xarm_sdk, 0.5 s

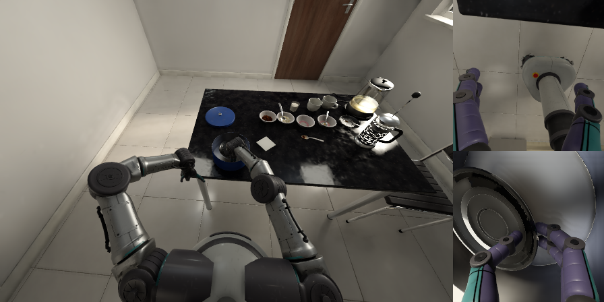R 502 11 52, 36 7 -93, -91 -19 -37, 11, tips 0 -11 96, 8 11 97, -8 11 97. L 348 182 65, 0 0 -100, 0 -100 0, 83, tips 0 50 96, 8 -49 97, -8 -49 97. Camera 54 6 694, 60 5 -80, 8 -100 0
right.set_servo_cartesian([501.6, 11.1, 51.8, -158.3, -0.1, -78.1])
right.set_gripper_position(109)
right.move_thumb(0.0, -11.3, 96.3)
right.move_index(7.6, 10.7, 97.4)
right.move_middle(-7.6, 10.8, 97.5)
left.set_servo_cartesian([347.8, 181.6, 65.0, -180.0, 0.0, 0.1])
left.set_gripper_position(850)
left.move_thumb(0.0, 50.0, 96.0)
left.move_index(7.6, -49.3, 96.7)
left.move_middle(-7.6, -49.3, 96.7)

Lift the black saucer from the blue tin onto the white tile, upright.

right.set_servo_cartesian([502.1, 11.3, 48.9, -158.3, -0.1, -78.1])
right.set_gripper_position(0)
right.move_thumb(0.0, -1.9, 94.3)
right.move_index(7.6, 1.1, 95.3)
right.move_middle(-7.6, 1.3, 95.5)
